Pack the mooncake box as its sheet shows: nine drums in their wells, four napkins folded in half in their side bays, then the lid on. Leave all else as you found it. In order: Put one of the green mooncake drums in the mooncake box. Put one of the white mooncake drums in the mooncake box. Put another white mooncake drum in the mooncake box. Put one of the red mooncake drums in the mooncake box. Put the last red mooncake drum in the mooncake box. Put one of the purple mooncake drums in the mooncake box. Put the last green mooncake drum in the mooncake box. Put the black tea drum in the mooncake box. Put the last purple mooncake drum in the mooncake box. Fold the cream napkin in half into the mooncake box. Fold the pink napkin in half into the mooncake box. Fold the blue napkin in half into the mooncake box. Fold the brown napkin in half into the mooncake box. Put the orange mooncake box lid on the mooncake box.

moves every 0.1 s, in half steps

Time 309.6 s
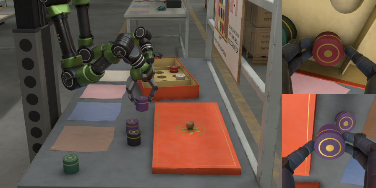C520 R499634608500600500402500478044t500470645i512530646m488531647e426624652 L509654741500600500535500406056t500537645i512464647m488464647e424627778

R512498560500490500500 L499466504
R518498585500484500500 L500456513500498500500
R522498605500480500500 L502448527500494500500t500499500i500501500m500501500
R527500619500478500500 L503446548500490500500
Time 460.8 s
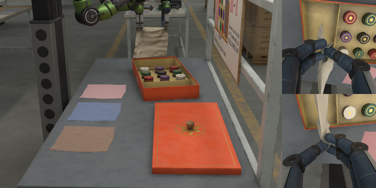C520 R499599806500600500510500401000t500491645i512501647m488502646e431569744 L538599810499600500510500401000t500500643i512488645m488489645e453568837

R534536496 L534534498
R524542496 L522540497
R515544497 L515544497
R508544496 L508546496
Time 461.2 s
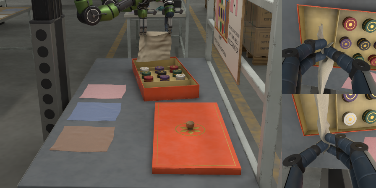C520 R503606806500600500511500401000t500491645i512501647m488502646e433569744 L543606810500600500511500401000t500500643i512488645m488489645e456567837

R504544495 L504544495
R501542496 L501542496
R498538496 L498538496
R498532496 L497532498
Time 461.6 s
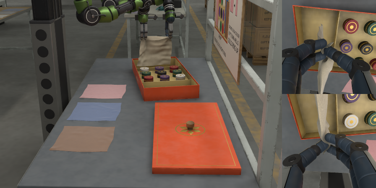C520 R504612805500600500511500401000t500491645i512501647m488502646e432569743 L543613809500600500511500401000t500500643i512488645m488489645e456567836

R498526496 L497526498
R498518496 L497518498
R497512498 L497512498
hold
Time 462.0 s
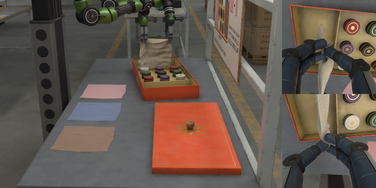C520 R504615805501600500511500401000t500491645i512501647m488502646e432569743 L543616809500600500511500401000t500500643i512488645m488489645e455567836

hold
R498500499
R498500499
L498498499
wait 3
R496498499
L497498498
hold
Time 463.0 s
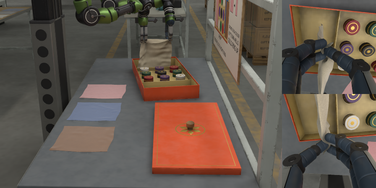C520 R504616805501600500511500401000t500491645i512501647m488502646e432569743 L543616809500600500511500401000t500500643i512488645m488489645e455567836

hold
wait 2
R498500496 L497498498
R498500493 L499498494
R500502487 L499500489
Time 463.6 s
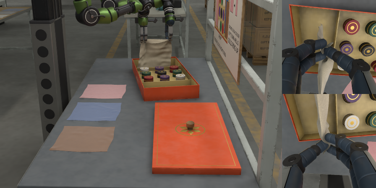C520 R504616805501600500511500401000t500491645i512501647m488502646e431569743 L543616809500600500511500401000t500500643i512488645m488489645e455567836

R499504484 L499502484
R500506480499500502500 L501504483
R499510482 L499506484
R500512487 L499510489499498502500
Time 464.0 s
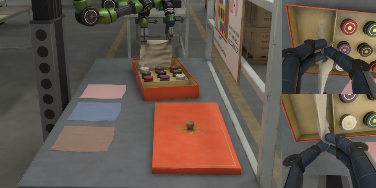C520 R504617802500600500511500401000t500491645i512501647m488502646e431569742 L543617806500600500511500401000t500500643i512488645m488489645e456567836

R498516496 L497514498
R498518506 L496516505
R496520512 L497518513
R495520519 L495520519
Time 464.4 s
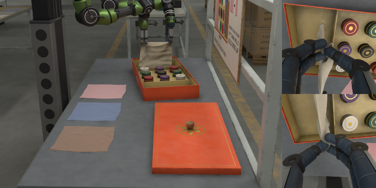C520 R504620803500600499511500401000t500491645i512501647m488502646e431569742 L543620807499600500511500401000t500500643i512488645m488489645e456567836

R496520522 L496522522
R494520524 L494520524
R493518525 L495520526
R494518528 L494518528
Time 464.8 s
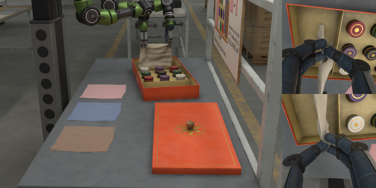C520 R503624807500600499511499401000t500491645i512501647m488502646e432569743 L543624811499600500511500401000t500500643i512488645m488489645e455568837

R494518528 L494518528
R495518529 L494518528
R495518529 L495518529
R495520529 L495518529
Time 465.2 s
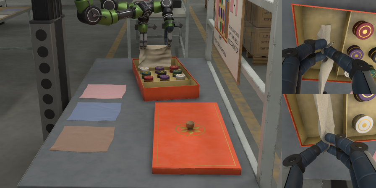C520 R503627812500600499511499401000t500491645i512501647m488502646e433568745 L542627816499600500511500401000t500500643i512488645m488489645e454568838

R495520526 L495520526
R495522526 L495520526
R495520526 L495520526
R495520526 L495520526
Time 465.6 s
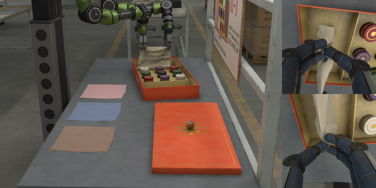C520 R503630816500600499511499401000t500491645i512501647m488502646e435568748 L542630820499600500511500401000t500500643i512488645m488489645e453568839

R493522525 L495522526
R493522525 L494522528
R493522525 L493522525
R495520526 L493520525
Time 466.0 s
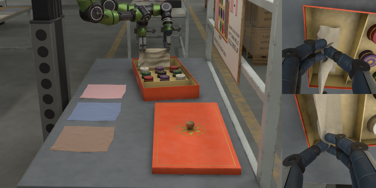C520 R502634820500600499511499401000t500491645i512501647m488502646e436567750 L541634825499600500511500401000t500500643i512488645m488489645e453568840

R495520526 L495520526
R495522526 L495520526
R495522526 L495520526
R495520526 L495522526
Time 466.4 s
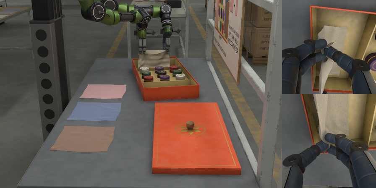C520 R501638825500600499511499401000t500491645i512501647m488502646e438566753 L541638829499600500512500401000t500500643i512488645m488489645e453568842

R495520526 L495522526
R493520525 L495520526
R493520525 L493520525
R494520524 L494518524
